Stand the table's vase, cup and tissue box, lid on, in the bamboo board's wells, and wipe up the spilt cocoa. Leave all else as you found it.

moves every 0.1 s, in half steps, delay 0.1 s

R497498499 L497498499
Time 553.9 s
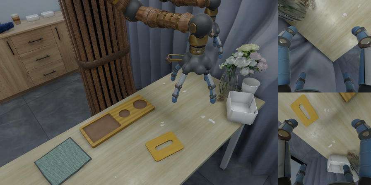C539 R550634421500600500577500564195t500390679i609500679m500609679r391500679e486571504 L593643527500600500423500436195t500610679i610500679m500390679r390500679e536578615

R511502490492498502500t500506500i494500500m500494500r506500500 L481500498499500503500
R530508476478498504500t500512500i489500500m500489500r511500500 L456506497498502505500
R551516455461496506500t500511500i489500500m500489500r511500500 L426510494497504508500e473498513
R569524437444492508500t500508500i489500500m500489500r511500500 L400512492495504513500e467496519
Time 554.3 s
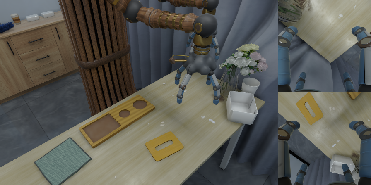C539 R557636415496599484575514564177t500402679i599500679m500599679r401500679e487572501 L584645527496600499422496437195t500610679i610500679m500390679r390500679e533578617

R564528426433490509500t500505500i489500500m500489500r511500500 L387516489495504513500e460496518
R543528421429486506500t500505500i490500500m500490500r510500500 L384520486495502512500e456496520
R513528418428482504500t500506500i496500500m500496500r504500500 L380524484492498511500e453494521
R481530416428480500500t500507500i497500500m500497500r503500500 L382526483490496507500e449490523
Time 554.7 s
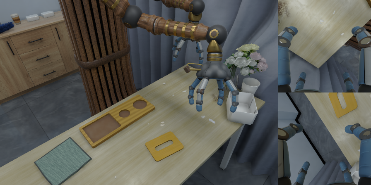C539 R567642396493577437567550554159t500409679i588500679m500588679r412500679e482579493 L559650523488599494422487438195t500610679i610500679m500390679r390500679e522576622

R456526424434478497500t500504501i488500501m500488501r512500501e402574473 L390526481490492503500e448490521
R438522433443476497500t500498500i498500500m500498500r502500500e388572473 L399526481491490500500e451490518
R431518438449476496500t500501499e383568462 L408524481491490500500e453490514
R428518444453478494500t500502499e379560450 L418518478491490504500e461492511
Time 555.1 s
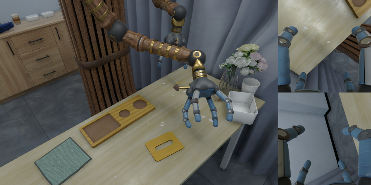C539 R555646379507543410560570538152t500412679i583500680m500583680r417500680e458594486 L536656519489598487427483434195t500610679i610500679m500390679r390500679e511574626

R425518448455478495500e380550443 L424514477490490507500e465494506
R425518457459476498500e385538443 L433512477490492507500e470494506
R432516480466474499500 L454506485493496508500
R442512500475472499500 L471502490495498507500
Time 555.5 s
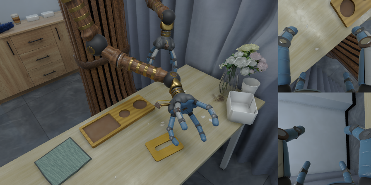C539 R541649371524514404556579526151t500414679i585500679m500585679r415500679e432603474 L522658514485597480432475431195t500610679i610500679m500390679r390500679e505573627

R445508505479472499500 L478500491496498504500
R443510511479472499500e390504436 L481500494496498504500
R439512526481468498500e389496443 L487500497
R436514543486466498500e388488455
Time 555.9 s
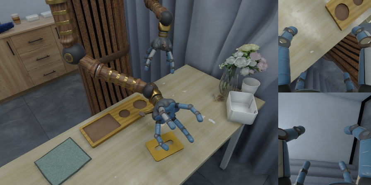C539 R529651374546500411550582526151t500414679i585500679m500585679r415500679e407604460 L519659512482596477434471431195t500610679i610500679m500390679r390500679e503573627

R435514554487466497500e395484465
R434518573490472494500e412482470
R434520593496480487500
R440520604502492481500
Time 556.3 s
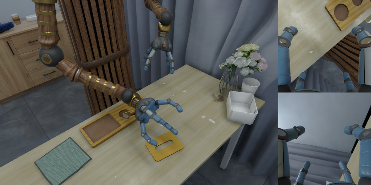C539 R515655391564492423548582532151t500414679i585500679m500585679r415500679e386600453 L518658512482596477434471431195t500610679i610500679m500390679r390500679e503573627

R446520607505502479500
R450520610506506477500 L500500500
R450520612508506476500
R453520608509506478500
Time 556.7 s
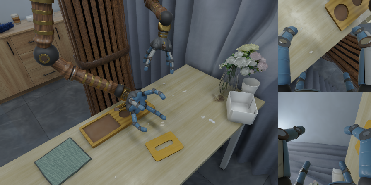C539 R503660415561487422561570536151t500414679i585500679m500585679r415500679e384600456 L519659512482596477434471431195t500610679i610500679m500390679r390500679e503573627

R456518600508508480500
R465514578505506484500
R478508551503504487500
R490504525
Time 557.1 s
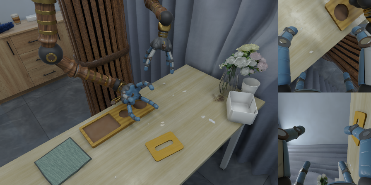C539 R495663433557483419570561537151t500414679i585500679m500585679r415500679e388602460 L518658513482596477434471431195t500610679i610500679m500390679r390500679e503573627

hold
R502498499
hold
hold
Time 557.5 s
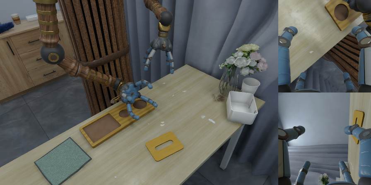C539 R495663434556483419571560536151t500414679i585500679m500585679r415500679e388602461 L518659512482596477434471431195t500610679i610500679m500390679r390500679e503573627

hold
R500494500e504496494 L498494501
R500482500e504482494 L498480501e500482500
R499466498e502466499 L499466498e502468499
R497454499e497458499 L499456498e500458500
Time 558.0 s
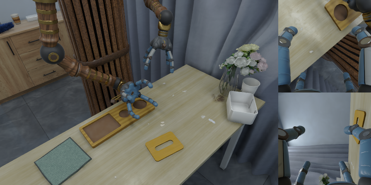C539 R495660434556483419571560536151t500414679i585500679m500585679r415500679e389598460 L518655513482596477434471431195t500610679i610500679m500390679r390500679e503569627

R498452501e495456498 L498452501e500458500
R498456501e497460499 L498456501e500460500
R499466498e505462502 L498466501e502462499
R499484498e509476505 Le501474497
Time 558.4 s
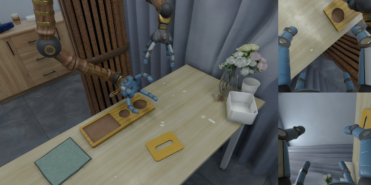C539 R495650434556483419571560536151t500414679i585500679m500585679r415500679e388589460 L518645512482596477434471431195t500610679i610500679m500390679r390500679e503560627

L499496498
L499498498
hold
R498498501
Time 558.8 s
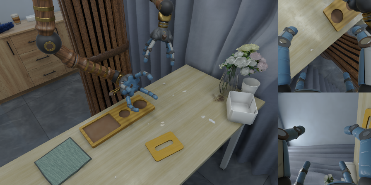C539 R495649434556483419571560536151t500414679i585500679m500585679r415500679e389588460 L518644512482596477434471431195t500610679i610500679m500390679r390500679e503559627

hold
B501502505
B502506515
B504510528
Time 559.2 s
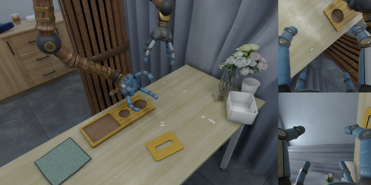C539 R497649435558483420570560538151t500414679i585500679m500585679r415500679e391588459 L519644514483596477435471430195t500610679i610500679m500390679r390500679e502559628

B506514540
B507519551
B508522559
B509524566
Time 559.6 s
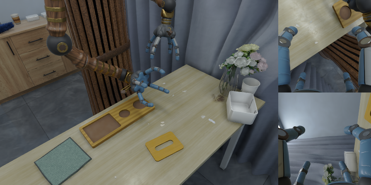C539 R519649447569483430564560548151t500414679i585500679m500585679r415500679e410588455 L528644528486596474446471421195t500610679i610500679m500390679r390500679e494559639

B509526571
B509527574
B509527574
B509526572
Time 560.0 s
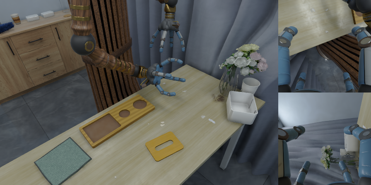C539 R546649470583483447551560561151t500414679i585500679m500585679r415500679e438588453 L537644552492596472466471411195t500610679i610500679m500390679r390500679e479559651

B509525568
B508523562
B507519553
B506515543
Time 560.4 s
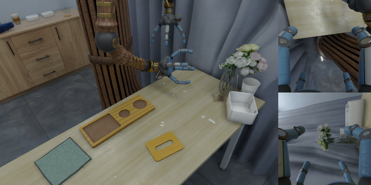C539 R565649495592483464539560570151t500414679i585500679m500585679r415500679e462588457 L541644573498596471483471406195t500610679i610500679m500390679r390500679e464559659

B504512533
B503508521
hold
hold
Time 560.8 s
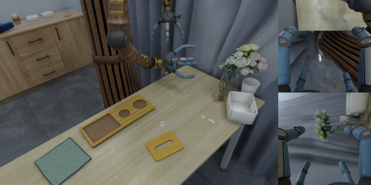C539 R570649505594483470534560572151t500414679i585500679m500585679r415500679e470588460 L541644581500596470490471405195t500610679i610500679m500390679r390500679e458559661

hold
hold
hold
hold
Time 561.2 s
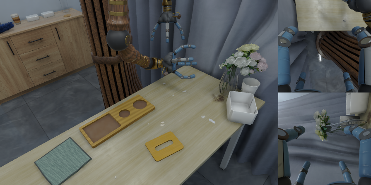C539 R570649504594483470534560572151t500414679i585500679m500585679r415500679e470588460 L540644580500596471490471405195t500610679i610500679m500390679r390500679e458559661

R513514497501500506500
R530530492502502513500
R545548491500504518500
R555562491501506525500
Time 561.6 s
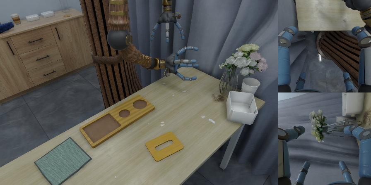C539 R576656503595491469530563572151t500414679i585500679m500585679r415500679e472588463 L540644581500596471490471405195t500610679i610500679m500390679r390500679e458559661

R560570496501512527500
R563572501501518527500
R569560502501522525500
R572542496501524523500
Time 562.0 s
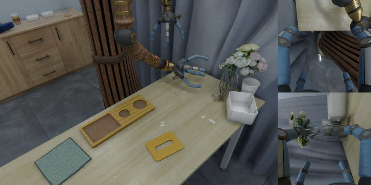C539 R591671502590507457527568568151t500414679i585500679m500585679r415500679e481591478 L541644581500596471490471405195t500610679i610500679m500390679r390500679e458559661

R558526495501520516500
R538512495502514511500
R517504495503508507500
hold
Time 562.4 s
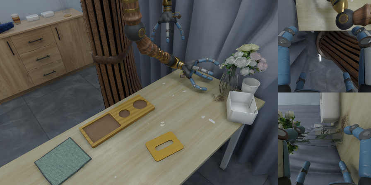C539 R600676501583515447529570565151t500414679i585500679m500585679r415500679e488591488 L541644581500596471490471405195t500610679i610500679m500390679r390500679e458559661

hold
hold
hold
hold
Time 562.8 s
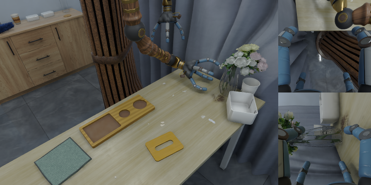C539 R600675501583516447529570566151t500414679i585500679m500585679r415500679e488591488 L541644581500596471490471405195t500610679i610500679m500390679r390500679e458559661

R498500498
R496500497
R496498497
hold
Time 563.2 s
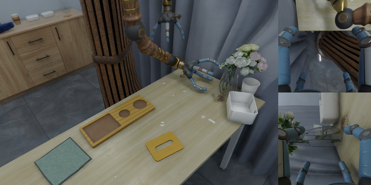C539 R600676501583516447529570566151t500414679i585500679m500585679r415500679e488591488 L541644581500596471490471405195t500610679i610500679m500390679r390500679e458559661

hold
hold
R517500489
R533502478
R540502473
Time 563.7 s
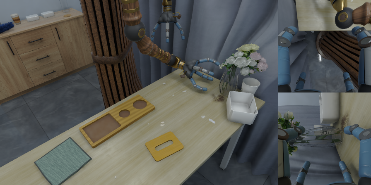C539 R603676499583516447529570566151t500414679i585500679m500585679r415500679e490590489 L541644581500596471490471405195t500610679i610500679m500390679r390500679e458559661

R542500474500500500500
R540500471
R542500472
R541502470
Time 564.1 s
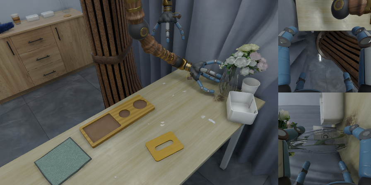C539 R612676493583515447529570565151t500414679i585500679m500585679r415500679e494590492 L541644581500596471490471405195t500610679i610500679m500390679r390500679e458559661

R540500471
R536500475
R529500479
R515498487
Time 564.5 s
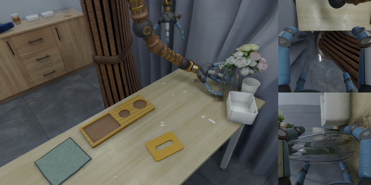C539 R622676488583515447529570565151t500414679i585500679m500585679r415500679e500589495 L541644581500596471490471405195t500610679i610500679m500390679r390500679e458559661

hold
hold
hold
R498500500t500505500i498500500m500498500r502500500
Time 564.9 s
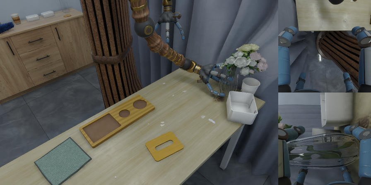C539 R623676486583516447529570565151t500414679i585500679m500585679r415500679e500589494 L541644581500596471490471405195t500610679i610500679m500390679r390500679e458559661

Rt500511500i493500500m500493500r507500500
Rt500513500i489500500m500489500r511500500
Ri489500500m500489500r511500500
Ri501500500m500501500r511500500
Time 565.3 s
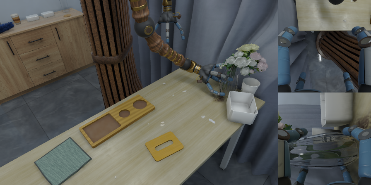C539 R623677487583516447529570565134t500426679i579500679m500579679r423500679e500589495 L541644581500596471490471405195t500610679i610500679m500390679r390500679e458559661

Rt500491500r512500500
Rt500493500i498500500m501499500r501500500
Rt500507500i480500499m500480499r516500498
Rt500524498i462500495m500463495r533500493
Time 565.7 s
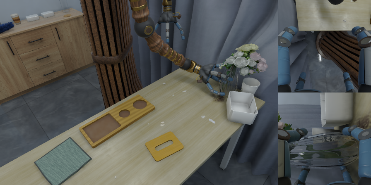C539 R623676487583516447529570565139t500421679i580500679m500579679r429500679e500589495 L541644581500596471490471405195t500610679i610500679m500390679r390500679e458559661

Rt500531495i451501489m500453490r544500487
Rm503456490r542498488
Ri454504489r541496488
Rt500524496i454505490m505457490r541494488
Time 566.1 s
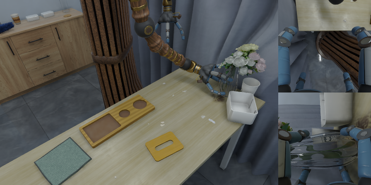C539 R623677486583516447529570566124t500429678i575497679m497573679r434504679e500589495 L541644581500596471490471405195t500610679i610500679m500390679r390500679e458559661

Ri454506490
Rm506457490
hold
Ri454507490r541493488
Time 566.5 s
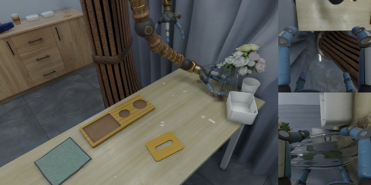C539 R623677486583516447529570566124t500429678i575497679m497573679r434504679e500589495 L541644581500596471490471405195t500610679i610500679m500390679r390500679e458559661

R496496499
R496494499i454508490m507457490r541492488
hold
hold
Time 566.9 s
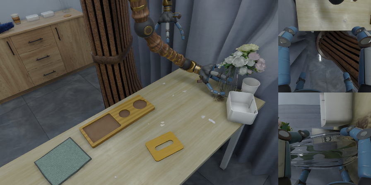C539 R623676486583516447528570566124t500429678i575497679m497573679r434504679e500589494 L541644581500596471490471405195t500610679i610500679m500390679r390500679e458559661

R498496500i454509490m508457490r541490488
hold
R498484500
R498462500
R486448497498496498500i454510490m509457490r541489488
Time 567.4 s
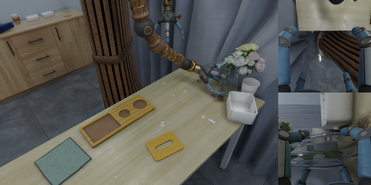C539 R623674487583516447528570566124t500429678i575497679m497573679r434503679e496590492 L541644581500596471490471405195t500610679i610500679m500390679r390500679e458559661

R465448493498486498500
R445454489498478498500i454511490m510457490r541488488
R429468488498472498500
R419480488498466498500
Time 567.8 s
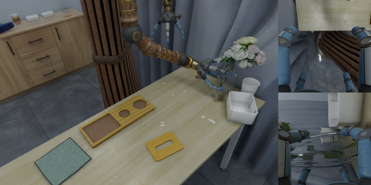C539 R614664486589516457520570569125t500429678i575497679m497573679r434503679e476590473 L541644581500596471490471405195t500610679i610500679m500390679r390500679e458559661

R411486484499464496500i454512489m511457490e416474389
R407488483501462496500
R406490481498460498500i454513489m512457490r541487488
R402492480498460498500
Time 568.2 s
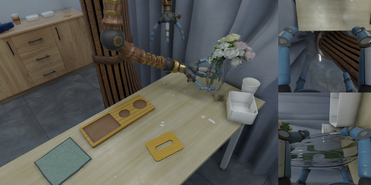C539 R595662484597516483500570572125t500429678i575498679m497573679r434503679e458582448 L541644580500596471490471405195t500610679i610500679m500390679r390500679e458559661

R398492481500462498500
R398494479500462498500m513457489r541486487
R398498477499464496500
R400502478501466496500
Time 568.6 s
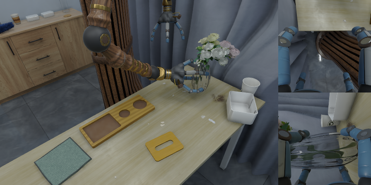C539 R572661480598517512480570569125t500429678i576498679m497573679r434503679e454569423 L540644580500596471490471405195t500610679i610500679m500390679r390500679e458559661

R400504480500466498500i454514489r541485488
R400504480500468498500
R400504480500468498500
R400506478500468498500i454515489m514457490
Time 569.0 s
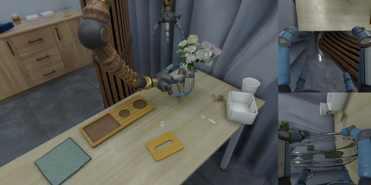C539 R549662477592516536464570562125t500429678i576498679m497573679r434503679e458558408 L541644580500596471490471405195t500610679i610500679m500390679r390500679e458559661

R402506478500468498500
R402506478500468498500i454516489m515457489r541484487
R402506478500468500500
R401506476500470500500
